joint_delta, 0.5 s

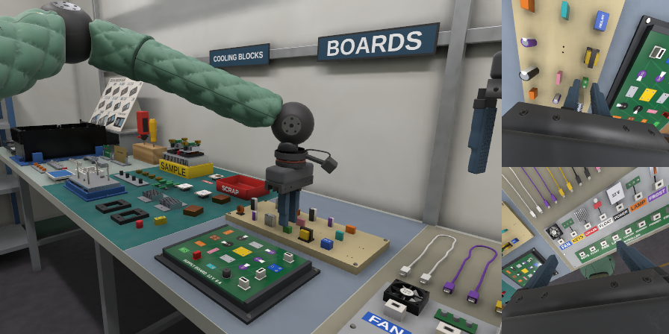R joints 106 27 -87 98 -75 98 -107, 739 8 232, 0 0 -100, 0 -100 0, 110. L joints -47 124 37 109 107 -68 -34, 724 411 38, 0 0 -100, -96 -29 0, 21. Torso joints 467. Camera 332 -116 308, 48 85 -23, 87 -49 1

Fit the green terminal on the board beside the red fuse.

R500500500499500500500500 L494501497501495508504500
